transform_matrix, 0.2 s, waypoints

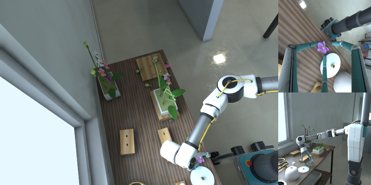R 514 -116 36, -56 8 -83, -29 92 28, 62, tips 0 -37 200, 32 19 199, -32 19 199. Base. Camera 754 -14 1079, 1 -48 -88, -98 18 -10
matrix: -0.779 -0.289 -0.557 0.514 -0.393 0.916 0.075 -0.116 0.489 0.278 -0.827 0.036; gripper: 0.062; thumb: 0.000 -0.037 0.200; index: 0.032 0.019 0.199; middle: -0.032 0.019 0.199
base: 0.000 0.000 0.000

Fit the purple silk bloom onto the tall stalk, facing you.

matrix: -0.779 -0.288 -0.556 0.508 -0.393 0.917 0.075 -0.115 0.488 0.277 -0.828 0.025; thumb: 0.000 -0.038 0.200; index: 0.033 0.019 0.199
